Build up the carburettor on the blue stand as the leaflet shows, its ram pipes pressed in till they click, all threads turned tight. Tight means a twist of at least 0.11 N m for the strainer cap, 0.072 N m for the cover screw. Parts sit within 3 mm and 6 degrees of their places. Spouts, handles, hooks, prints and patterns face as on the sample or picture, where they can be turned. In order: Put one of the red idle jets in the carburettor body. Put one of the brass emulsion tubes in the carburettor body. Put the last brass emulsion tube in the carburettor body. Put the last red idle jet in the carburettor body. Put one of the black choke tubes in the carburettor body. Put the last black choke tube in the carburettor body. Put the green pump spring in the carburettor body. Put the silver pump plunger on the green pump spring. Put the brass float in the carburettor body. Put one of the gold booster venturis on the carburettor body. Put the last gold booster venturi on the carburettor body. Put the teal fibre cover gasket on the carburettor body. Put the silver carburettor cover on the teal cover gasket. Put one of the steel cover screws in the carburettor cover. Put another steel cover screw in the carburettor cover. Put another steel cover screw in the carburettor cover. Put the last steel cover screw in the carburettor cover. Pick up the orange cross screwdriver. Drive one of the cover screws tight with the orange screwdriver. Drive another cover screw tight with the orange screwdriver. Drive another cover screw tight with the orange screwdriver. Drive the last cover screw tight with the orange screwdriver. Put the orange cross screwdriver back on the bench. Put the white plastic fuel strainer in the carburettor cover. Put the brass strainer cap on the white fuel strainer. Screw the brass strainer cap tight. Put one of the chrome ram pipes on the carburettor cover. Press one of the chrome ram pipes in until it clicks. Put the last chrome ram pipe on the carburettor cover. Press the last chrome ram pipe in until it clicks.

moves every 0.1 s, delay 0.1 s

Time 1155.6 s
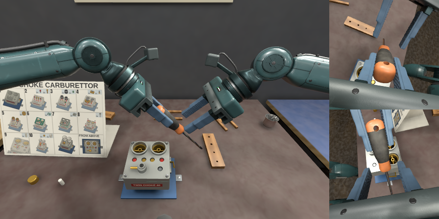C537 R513569327429570498499502600050e617533289 L504565327567574499514486402031e398531298 E500537

R487513500
R490511500
R492508500
hold
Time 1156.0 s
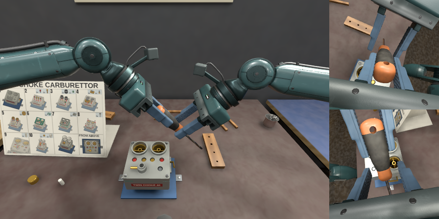C537 R509574327429570498499502600050e614535292 L504565327567574499514486402031e398531298 E500537

hold
R500500499
R500500499500500500460
R500500500500500500460
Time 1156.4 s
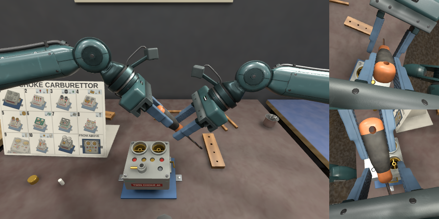C537 R508574327429570498499502600044e614535292 L504565327567574499514486402031e398531298 E500537

R500500500500500500460
R500500500500500500465
hold
hold
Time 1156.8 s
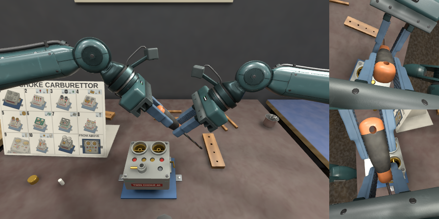C537 R508574327429570498499502600026e614535292 L504565327567574499514486402031e398531298 E500537

hold
hold
L500500500500500500512
hold
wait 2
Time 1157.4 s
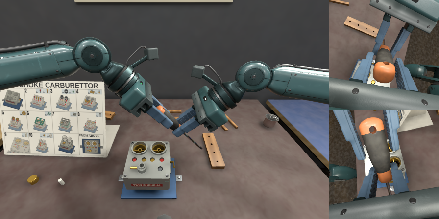C537 R508574327429571498499502600026e614535292 L504565327567574499514486402043e398531298 E500537

L497496500
L491490500
L483482501
L475473501
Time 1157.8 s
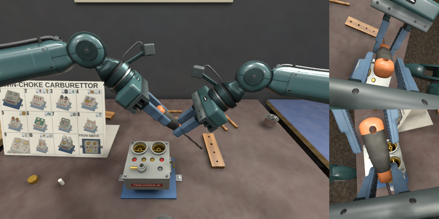C537 R508574327429570498499502600026e614535292 L500561327567574499514486402043e396530296 E500537

L468472501500497501500
L464481500500493504500e480489478
R504502499500500499500 L457497500500489507479e476493473
R511507497500500497500 L450514500499484509500e473500468
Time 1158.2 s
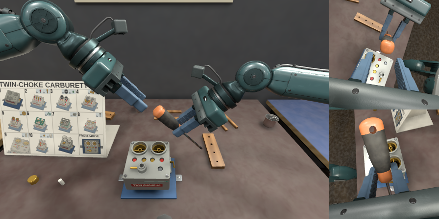C537 R509575326429571498499502600026e614535292 L484553328563578506524487404041e387527286 E500537

R523517493500500494500 L446527500498480511500
R538527488501500489500 L447535499497478512500
R548534484501500485500 L451539498496476513500
R553537482500499482500e517500476 L453542497494475513500
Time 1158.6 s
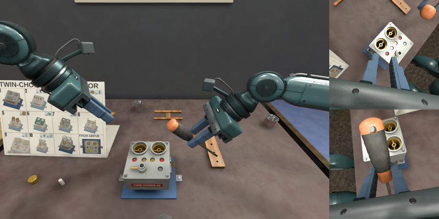C537 R524586322441581499500501600026e621536284 L461567327544588520557490418022e377531272 E500537

R553539482500499480500e516501477 L455543496493474512500
R553540483500499479500e514503479 L457545496492474512500
R552540483500500479500e510504482 L459545494491474511500
R552541483501500479500e510506482 L460546494489474510500
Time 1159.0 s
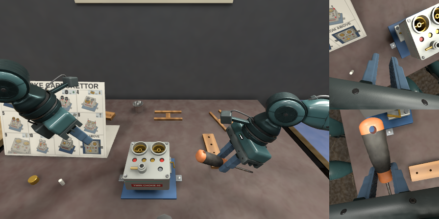C537 R548603314468595499499501600026e627537274 L441587325519596521585494448022e373536265 E500537

R550543484501500480500e508508485 L460546493489475508500
R546546485500500482500 L460546492489476507500
R536544488500499485500 L461546492489477505500
R523537493500500489500 L462543492490480504500
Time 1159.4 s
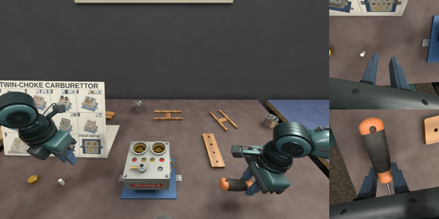C537 R567623308494600500499500600026e630542269 L424608321504600508599498483022e371541262 E500537

R511528497500500494500 L468535493493485503500
R503518499 L478523496496491501500
R500509499 L487513498498495501500
R500503499 L495505499
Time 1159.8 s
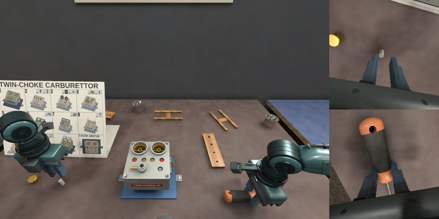C537 R570631307499600500499500600026e629545271 L413620319500600501600500500022e371543260 E500537

R500503499500500500500
hold
hold
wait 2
L501499501
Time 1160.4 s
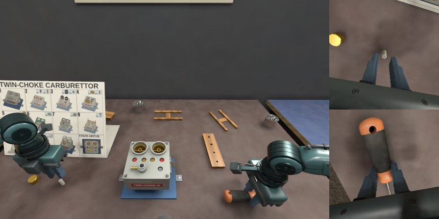C537 R570631307499600501499499600026e629545271 L413620319500600501600500500022e371543260 E500537

hold
L501500501
hold
hold
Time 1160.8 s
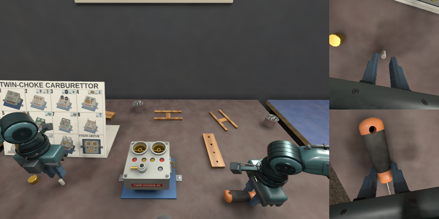C537 R570631307499600501499499600026e629545271 L413620319500600501600500500022e371543261 E500537

R500500500500500500500
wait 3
R500500500500500500516 L500504500
L500508499499500500500
L500512498
L499513499
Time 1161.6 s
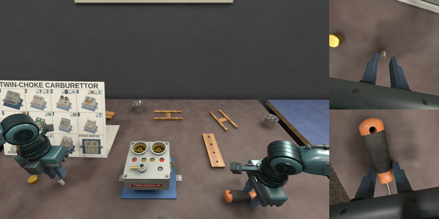C537 R570631307499600501498499600041e629545271 L413622319500600500600500500022e371544261 E500537

L499511499
L500507500
L500504500
hold
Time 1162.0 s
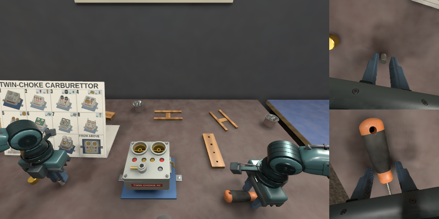C537 R570631307499600501498499600042e629545271 L413626318500600500600500500022e371545262 E500537

hold
L500500500500500500486
hold
hold
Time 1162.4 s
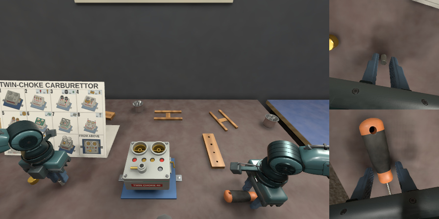C537 R570631307499600501498499600042e629545271 L413626318500600500600500500015e371545262 E500537

hold
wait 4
L500500499
hold
hold
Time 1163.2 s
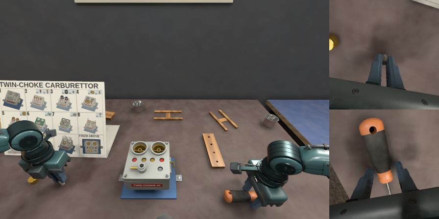C537 R570631307499600501498499600042e629545271 L413626318500600500600500500010e371545262 E500537

hold
R500494500 L500494500
R500486500 L502486500
R501478500499501500500 L512473499
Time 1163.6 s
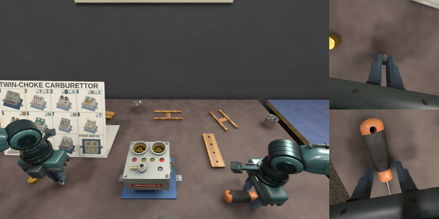C537 R570628307499600501499499600042e630544270 L413623318500600500600500500010e371544261 E500537

R503472502499504500500 L523463499
R510470512500509501500 L536460498
R519471522500514502530 L546459498e511485526
R528477531500520503500 L550461498
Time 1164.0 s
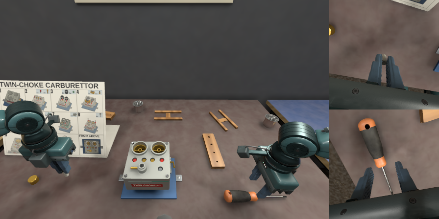C537 R575615312498600500511500599045e632541265 L428606318500600500600500500010e373540268 E500537

R533481538501524504500 L552463498
R535487540501526504500 L553465498
R536491541502528504500 L554465498e529479538
R536495542502529503500 L555467497e535476537
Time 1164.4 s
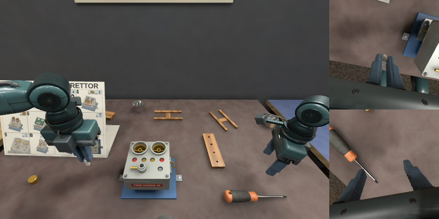C537 R590609329492600504549501587072e632540263 L452590317500600500600500500010e384531284 E500537

R536497541503529503500e496496512 L556472497e541477536
R536499542503529503500 L558484497e545482535
R537500542503528502500 L556497497
R537501543504527502500 L544511497
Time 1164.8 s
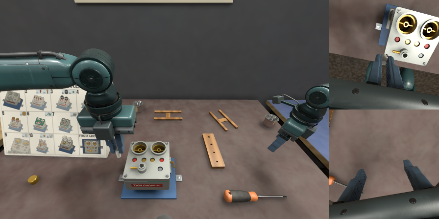C537 R606608348491599511582501557072e630539270 L477582316499600500600501500010e404524300 E500537

R537501544504526502500 L529520498
R537501542503523501500 L514519499
R534500539503520500500 L504513500
R525500528503513500500 L500507500
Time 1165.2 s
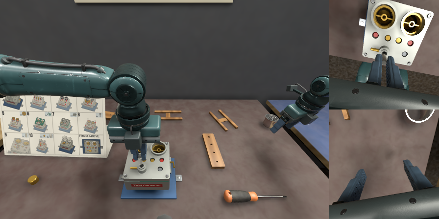C537 R622608366494598518597501525072e623541282 L485589315500600500600500500010e411527305 E500537

R516500518502507499500 L499502500
R507500508501503499500
hold
hold
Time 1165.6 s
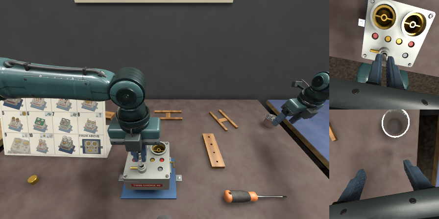C537 R626608371496598521598501518072e620542286 L485590315500600500600500500010e411527305 E500537

L500500500
L500502500
R500500501 L501503500
L501504500
L500505500
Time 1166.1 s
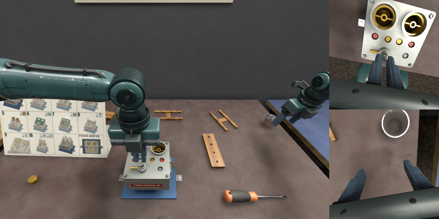C537 R626608371496598521598500518072e620542286 L485591315500600500600500500010e411527305 E500537

L500506500
L500505500
L500505500
L500505500
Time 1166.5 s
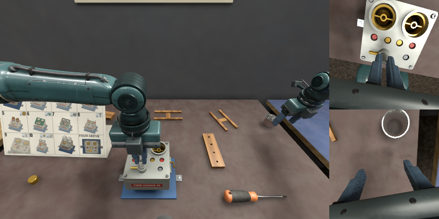C537 R626608371496598521598500518072e620542286 L485593315500600500600500500010e411529306 E500537

L500505500
L500505500
L500505500
L500504500
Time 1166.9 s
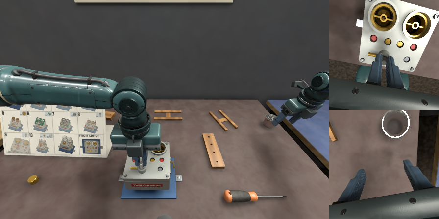C537 R626608371496598521598500518072e620542286 L485595315500600500600500500010e411530306 E500537

L500502500
hold
hold
L500501500500500500508
hold
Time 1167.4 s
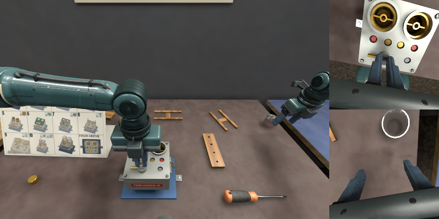C537 R626608371496598521598500518072e620542286 L485596315500600500600500500012e411530306 E500537

hold
hold
L500496500
L500490500
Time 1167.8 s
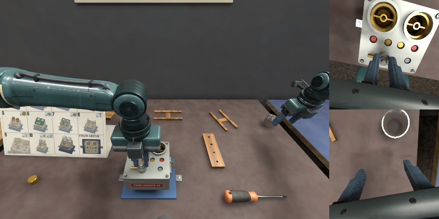C537 R626608371496598521598500518072e620542286 L485596315500600500600500500018e411530306 E500537

L495485500500498500500
L486482499500494500500
L472488498500490500524e473491483
L458500497500485500500
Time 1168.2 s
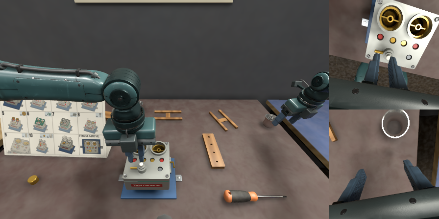C537 R626608371496598521598500518072e620542286 L478589315500600500600500509018e405527301 E500537

L451514497500480500500
L450526497500477500500
L451532496500477500500
L453532496500479500500
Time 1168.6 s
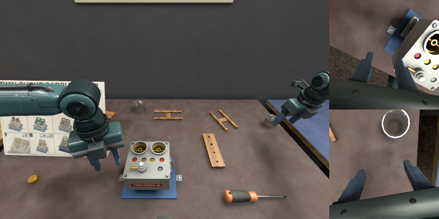C537 R626608371496598521598500518072e620542286 L457599313501600500591499541042e386533287 E500537

L461526497500484500500
L473518498500490501500
L485509499500496501500e494501490
L494504499
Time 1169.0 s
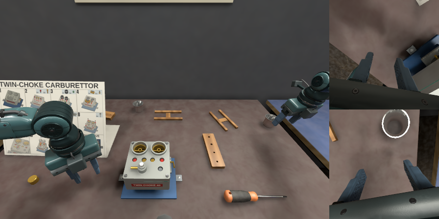C537 R626608371496598521598500518072e620542286 L444608312500600500583500555042e379538277 E500537

hold
hold
hold
B504499500
B516496499
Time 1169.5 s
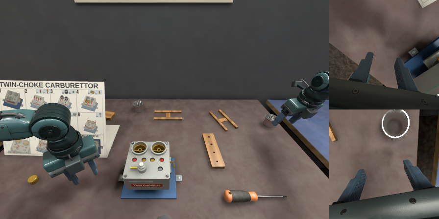C537 R626608371496598521598500518072e620542286 L444608312500600500583500555042e379538278 E500537

B532492499
B543490499
B544489498
B537491498
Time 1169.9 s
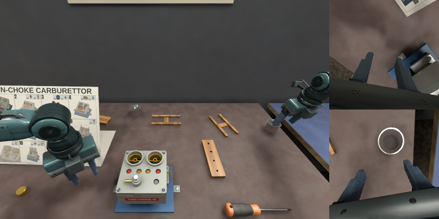C537 R626608371496598520598500518072e621542287 L443608311500600500583500555042e379537279 E500537

R500499498 B524494499
hold
hold
hold
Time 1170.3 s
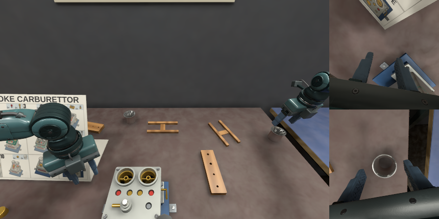C537 R626608371496598520598500518072e620542285 L444608311500600500583500555042e378537277 E500537

hold
hold
hold
hold
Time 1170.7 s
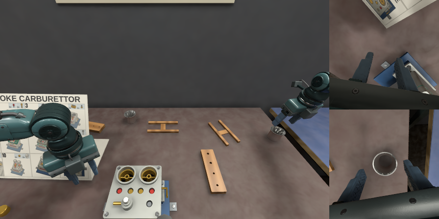C537 R626608371496598521598500518072e620542286 L444608312500600500583500555042e378537277 E500537

hold
L493501498
L485503496
L471506493
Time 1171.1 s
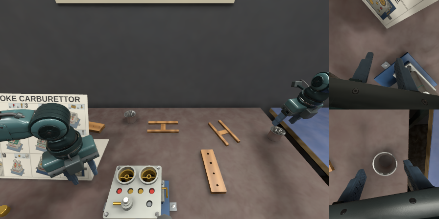C537 R626608371496598521598500518072e620542286 L441608311500600500583500555042e376538274 E500537

L459509490
L452511488
L448511487
L446511487
